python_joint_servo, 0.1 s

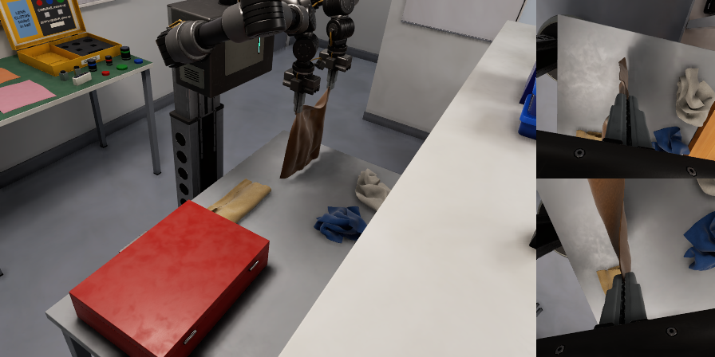R joints 118 7 -101 119 -70 21 110, 400 -42 310, 0 0 -100, 100 5 0, 2. L joints 123 31 -106 136 -71 20 107, 387 197 312, 0 0 -100, 100 5 0, 2. Torso joints 794. Base. Camera 1027 -1113 941, -45 66 -60, 80 60 7
right.servo_j([2.067, 0.121, -1.761, 2.075, -1.215, 0.372, 1.922])
right.gripper.move(0.002)
left.servo_j([2.139, 0.541, -1.858, 2.369, -1.232, 0.348, 1.867])
left.gripper.move(0.002)
torso.move(0.794)
base.move(0.000, 0.000, 0.000)

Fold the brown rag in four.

right.servo_j([2.062, 0.120, -1.764, 2.073, -1.215, 0.366, 1.921])
left.servo_j([2.132, 0.542, -1.862, 2.366, -1.233, 0.341, 1.862])
left.gripper.move(0.001)
